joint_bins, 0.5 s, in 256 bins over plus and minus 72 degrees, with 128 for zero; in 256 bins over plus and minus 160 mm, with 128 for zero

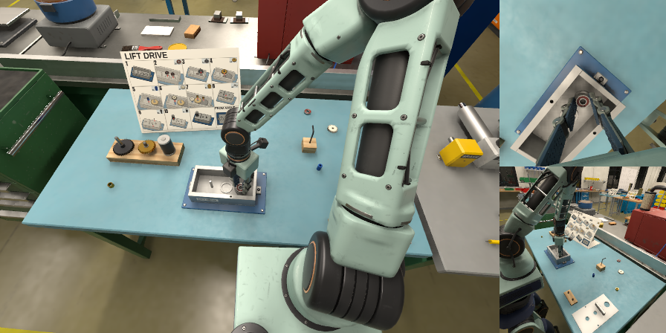R joints 13 40 49 133 -61 34 -58, 331 177 45, 0 1 -100, -62 -79 -1, 31. Torso joints 430. Base. Camera -11 137 693, 54 2 -84, 3 -100 0

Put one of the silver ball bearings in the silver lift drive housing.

134 132 131 125 133 130 120 41 128 128 128 128
